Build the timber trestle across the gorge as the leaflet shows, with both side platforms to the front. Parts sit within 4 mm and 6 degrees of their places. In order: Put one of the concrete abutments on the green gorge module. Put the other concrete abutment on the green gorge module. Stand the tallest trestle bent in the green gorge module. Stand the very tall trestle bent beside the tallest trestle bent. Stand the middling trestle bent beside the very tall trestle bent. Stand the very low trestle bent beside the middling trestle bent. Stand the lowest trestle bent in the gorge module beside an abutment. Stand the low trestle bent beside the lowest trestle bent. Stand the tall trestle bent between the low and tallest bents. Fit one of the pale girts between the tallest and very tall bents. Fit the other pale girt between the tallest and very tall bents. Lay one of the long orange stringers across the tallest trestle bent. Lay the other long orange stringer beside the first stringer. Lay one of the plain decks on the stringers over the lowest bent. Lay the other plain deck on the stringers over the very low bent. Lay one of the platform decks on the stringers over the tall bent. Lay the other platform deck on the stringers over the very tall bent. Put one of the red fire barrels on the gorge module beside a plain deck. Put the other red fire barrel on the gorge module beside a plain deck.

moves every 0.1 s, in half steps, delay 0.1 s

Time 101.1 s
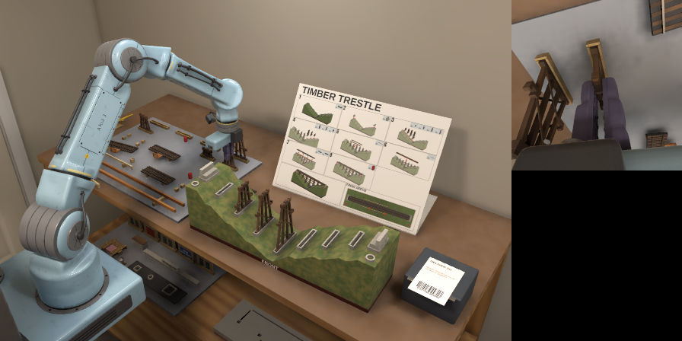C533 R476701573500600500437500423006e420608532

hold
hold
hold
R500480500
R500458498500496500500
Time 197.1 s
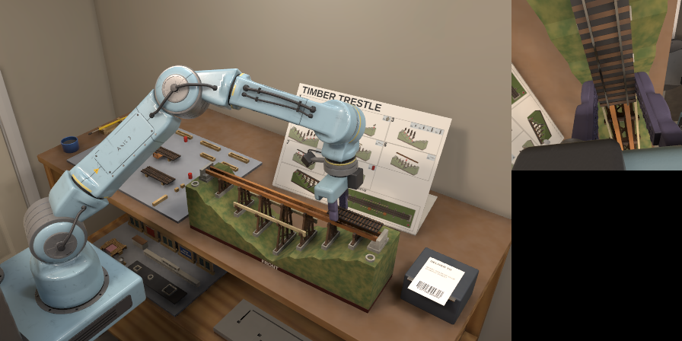C533 R543669467509599492442499419033e460610493

R500516500
R500518500500500498500
R500514500
R500508500500500500500
R502504498
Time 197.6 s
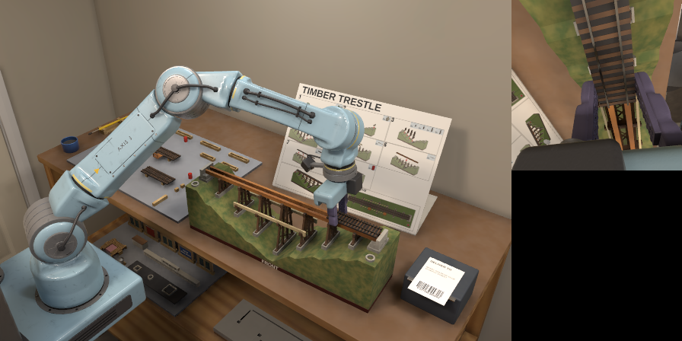C533 R543672467510599493442500419033e461611493

R502504498
hold
hold
hold
R500500500500500500513
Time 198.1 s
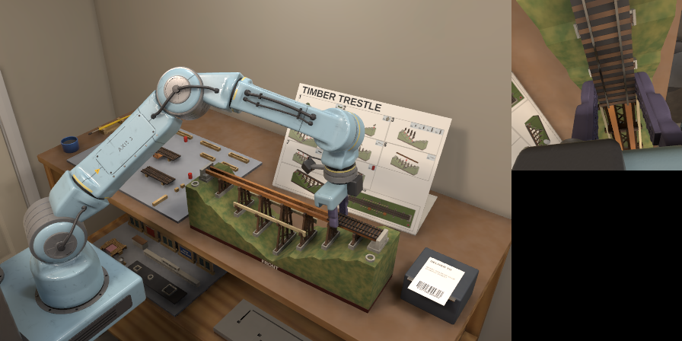C533 R543673467510599492442500419033e461611493

hold
hold
hold
hold
hold
R504500503
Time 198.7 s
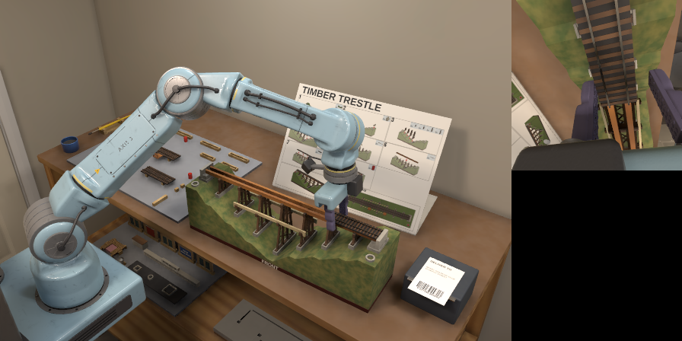C533 R543673467510599492442500419046e461611493

R505496505
R503478505
R497460504
R478458516
R458472536
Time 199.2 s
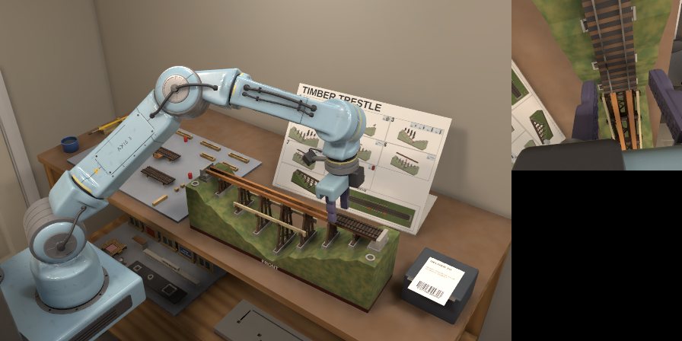C533 R543667468510599492442500419046e461610493

R436484554502500502500
R421492568
R414496570502502502500
R414500574502502502500e418464541
R417500569e421470535
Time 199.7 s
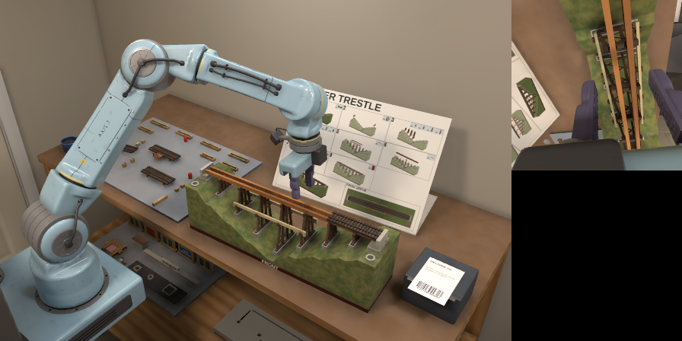C533 R524664485509599494441500419046e443599501

R414502572502500502500e419468528
R412502572502502502500
R414502570501502504500
R416502571
R416502571502500502500
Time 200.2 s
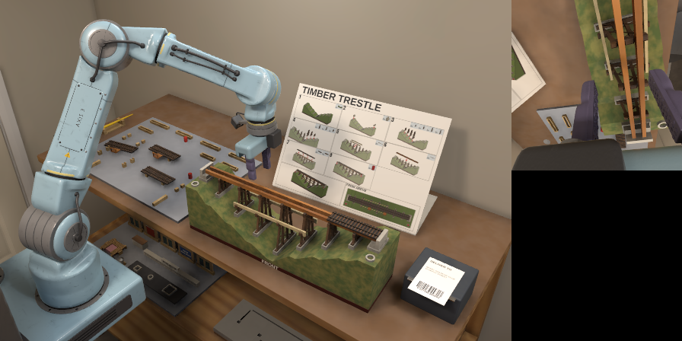C533 R500664504507600495440500420046e421590508

R416504571502500502500
R414506570502502502500e431488506
R416508571502502502500e433492507
R414510572502500502500e438494504
R414512570502500502500e442496503
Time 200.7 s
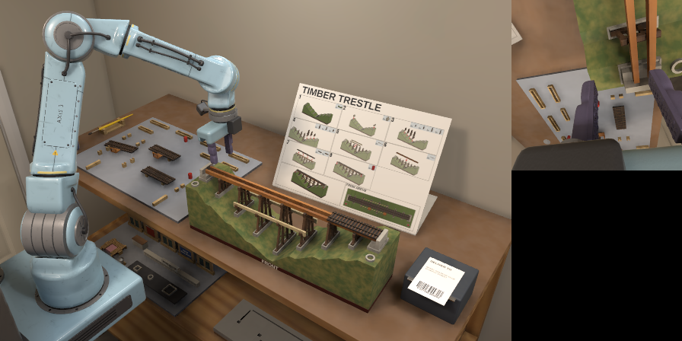C533 R476666523505600496439500421046e401586509

R414514572502502502500e444500505
R414518570502502502500e447504510
R417522569502500502500e450506514
R417528569502500502500e451512519
R419532567504500503500e455516521
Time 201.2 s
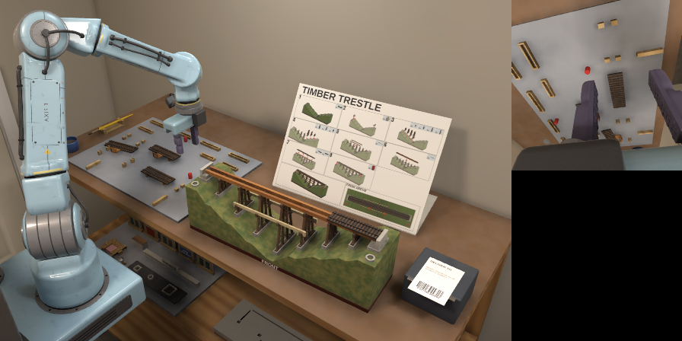C533 R453671543504600497438500421046e386586511

R421540566
R424548564502502502500
R429558559501502504500
R439568551
R453580539502500502500
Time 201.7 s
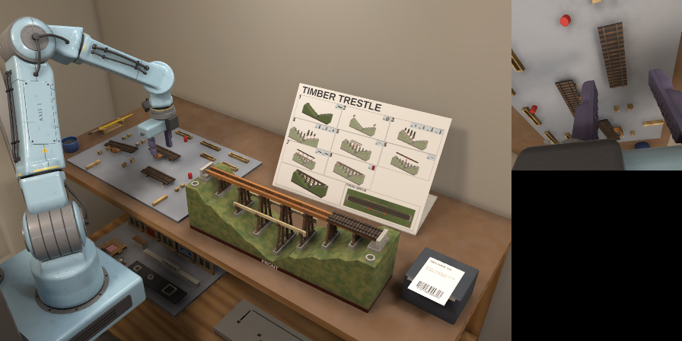C533 R432684559501600499437500422046e373592520

R466584528
R483566515502500502500
R493542507
R498520500502500500500
hold
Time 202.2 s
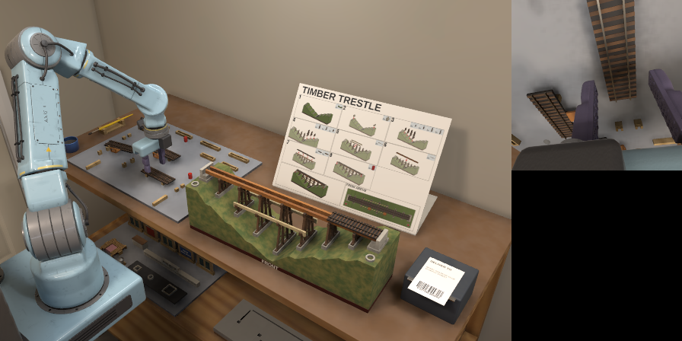C533 R426701565500600499437500422046e371601530

hold
hold
R505508495
R506516491
R506522491
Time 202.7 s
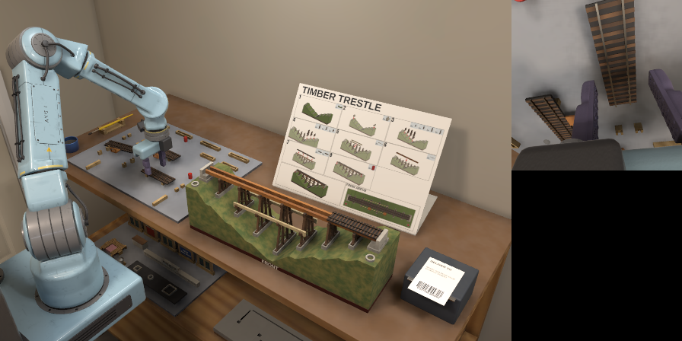C533 R427703564500600500437500422046e371602530

R501522494
R501518496
R500512498
R498508498
R496506497
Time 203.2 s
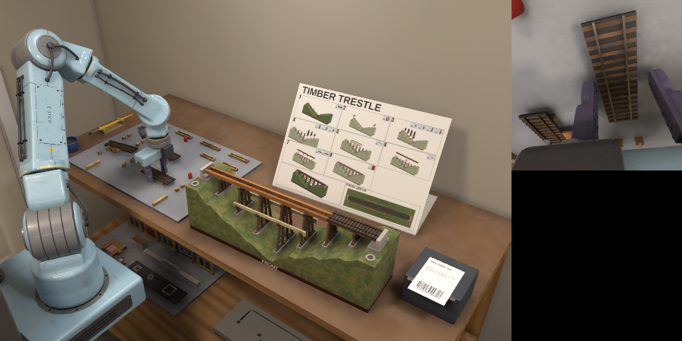C533 R427707562500600500437500422046e373604533

hold
hold
R500500500500502500481
hold
hold
hold
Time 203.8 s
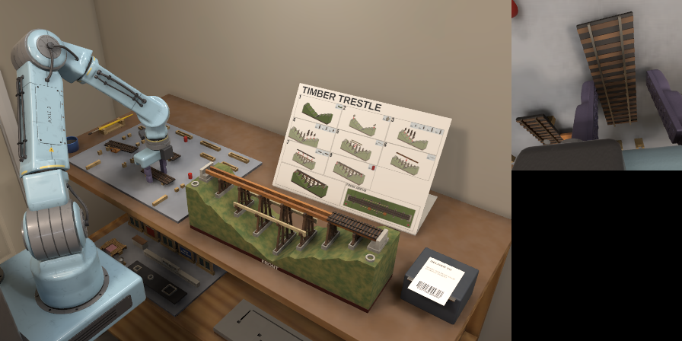C533 R427708562500600500437500423039e372604533

hold
hold
hold
R500500500500498500490
hold
hold
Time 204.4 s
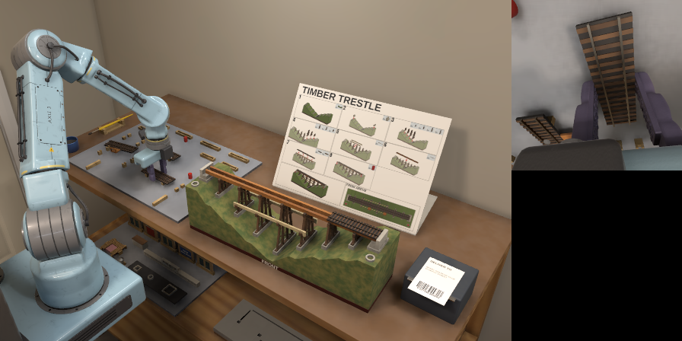C533 R427708562500600500437500422033e372604533

hold
hold
R502480498e493494493
R505458495
R518436483
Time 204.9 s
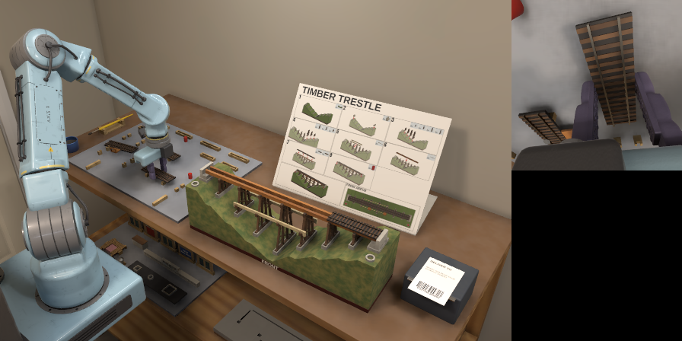C533 R427705562500600500437500422033e372603532

R533422470
R543416458500498500500
R550418453
R555426450500498500500
R558428446
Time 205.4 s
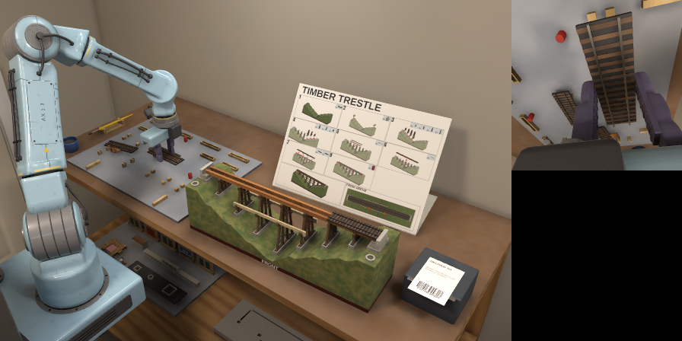C533 R437684552500600500438500421033e376591519

R559430442500498500500
R561438441
R566448436e533482466
R570456435498498500500
R573470433
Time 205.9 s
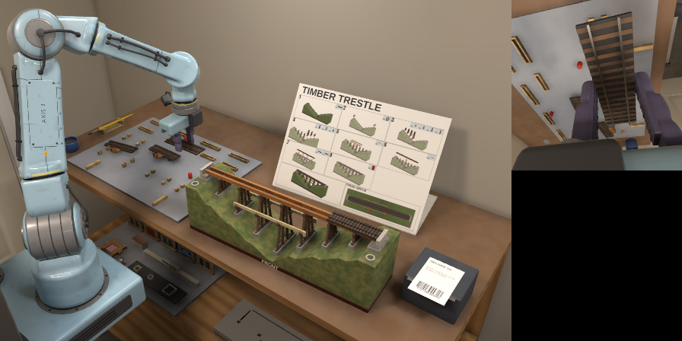C533 R454667536500600500439500420033e386583505

R575482430500498500500
R574494427
R574504429
R568514436500498500500
R555520448
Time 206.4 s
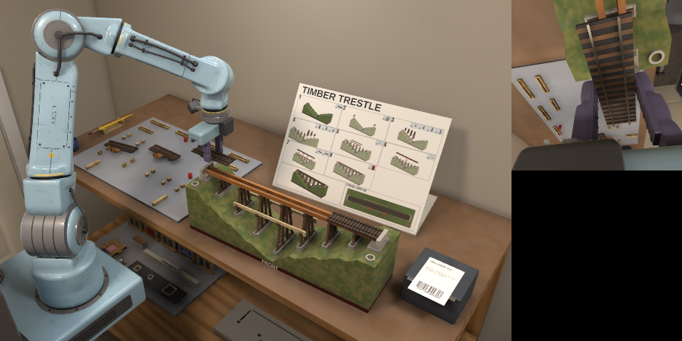C533 R475664517499600500441500419033e399582502

R533524468
R515526487
R505518497
hold
hold
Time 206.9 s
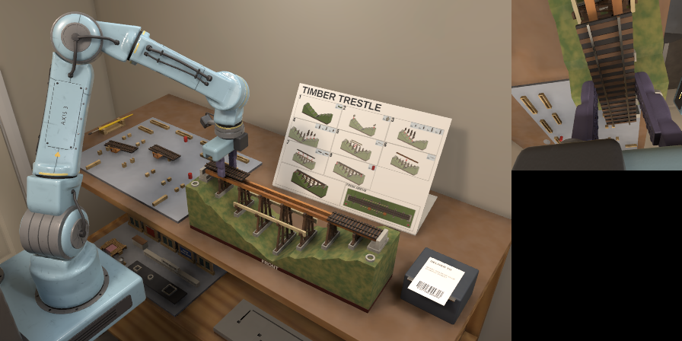C533 R481670511500600500441500419033e408585505

hold
R498502500
R496506499
R498510500
R500512500
R498510502
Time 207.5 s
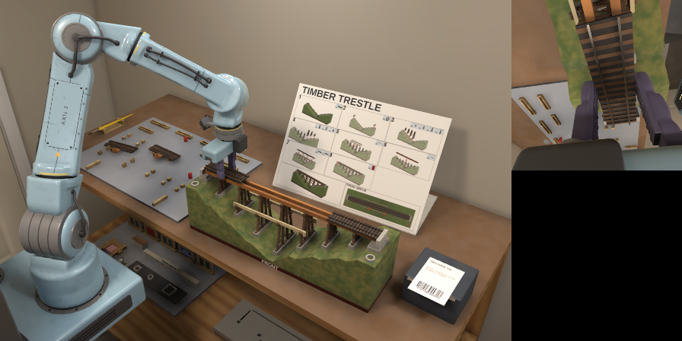C533 R481672510499600500441500419033e408585506

R498506502
R498502502
R500502500
R500502500
hold
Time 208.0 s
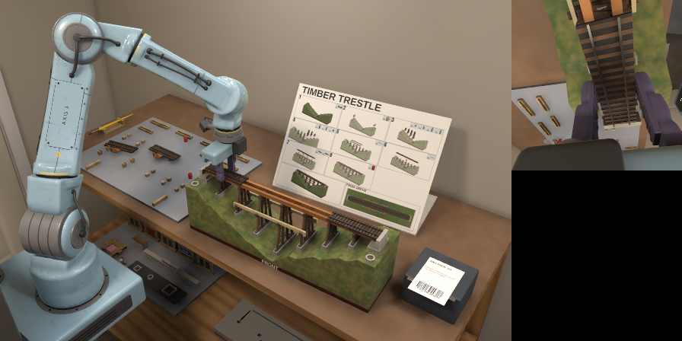C533 R480673511500600500441500419033e408585506

hold
R500500502500500500513
hold
hold
hold
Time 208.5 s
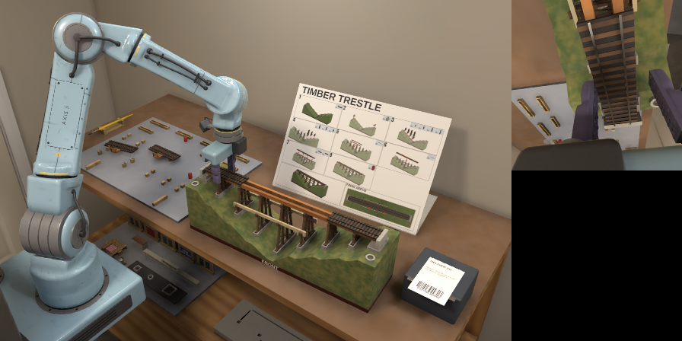C533 R480673511500600500441500419046e408586506

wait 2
R502500502
R503496505
R501478506
R494460509
R474462527500498498500e466490489
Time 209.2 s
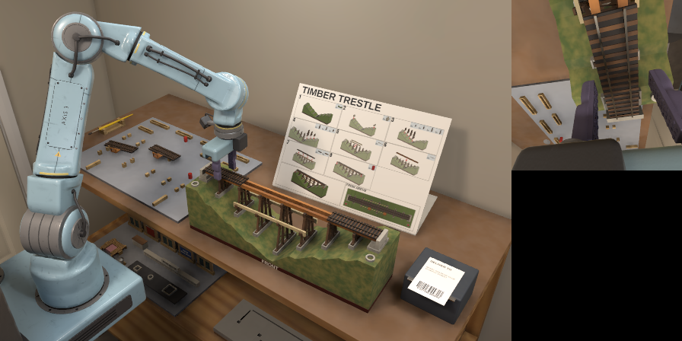C533 R481669512500600500441500419046e407585506

R455476552
R437496571500496500500
R432512576
R428522581500496500500
R426526583500496500500
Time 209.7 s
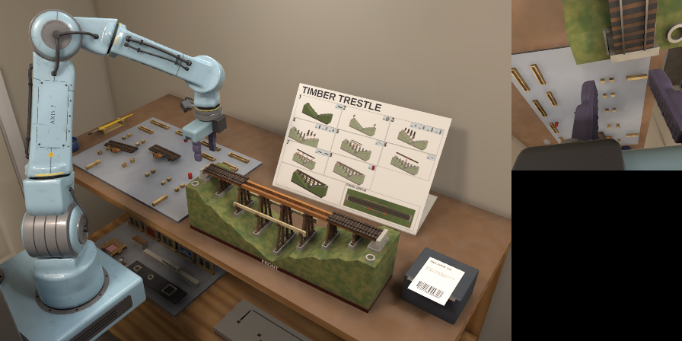C533 R466667528500600500443500418046e396583505

R429528577500496502500e457514530
R429530577500496502500e456518534
R427532579500496500500e456520534
R429532577e458520534
R429532577502496500500e460524537
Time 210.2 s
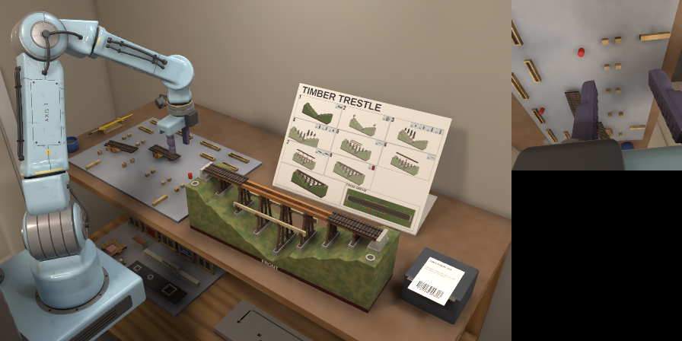C533 R446675550501600500446500416046e384587513

R431534578
R429534577500496500500
R429534577500496500500
R429536577500496502500
R432536576500496502500
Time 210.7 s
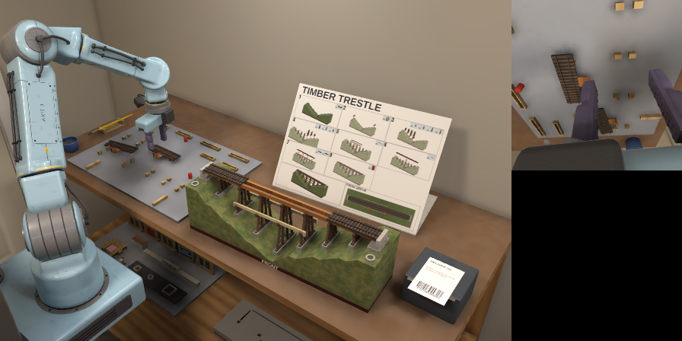C533 R426684571501600500449500414046e372595523

R432536576502496500500
R429536577502496500500
R431534578e462552537
R434536576500496500500
R435534570
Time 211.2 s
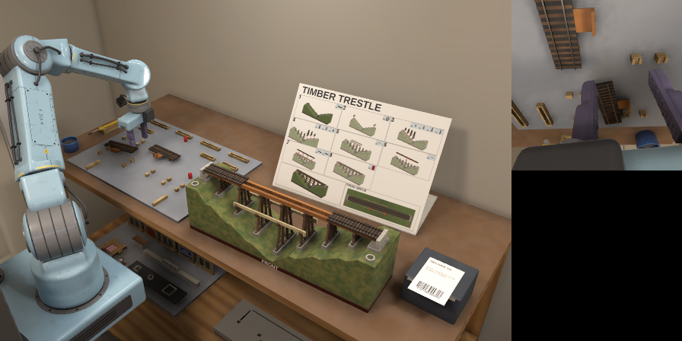C533 R408694592500600500452500412046e363607534

R440530563
R456524548502498500500
R471516531
R489506516
hold
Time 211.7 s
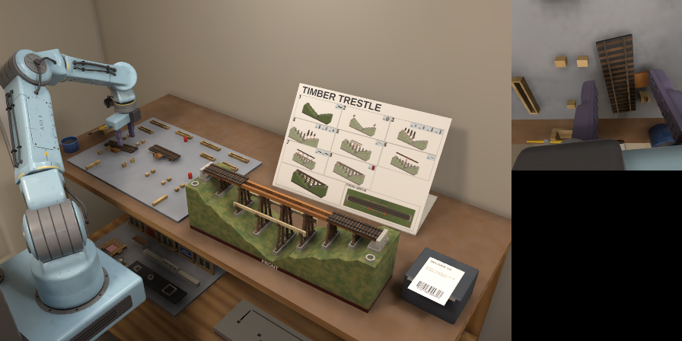C533 R395701606500600500454500411046e357619541

R502500498
hold
hold
hold
R496502499
R492504498
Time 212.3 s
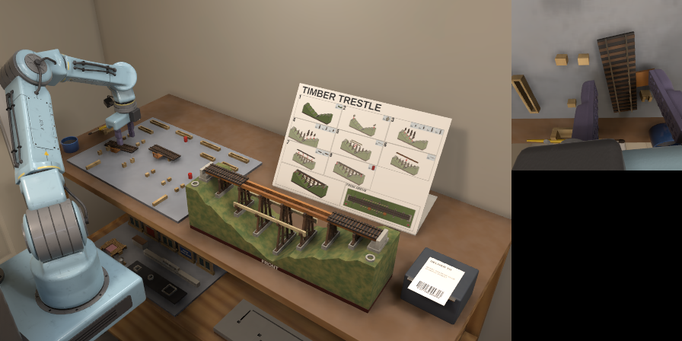C533 R395701606500600500454500411046e357619541

R492508498
R496512499
R498518500
R498522500
R498528500
